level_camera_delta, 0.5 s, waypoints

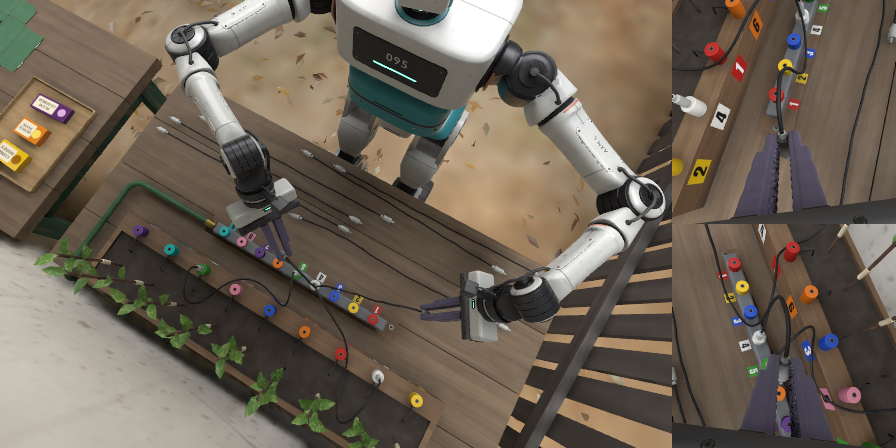R -131 814 138, 15 86 -49, -84 -16 -53, 11. L 193 872 9, -51 86 -7, 9 14 99, 11. Base. Camera 1040, -2 97 24, 100 2 0

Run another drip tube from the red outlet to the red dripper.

R590497362446525460489 L443505494511478565489 B500500500
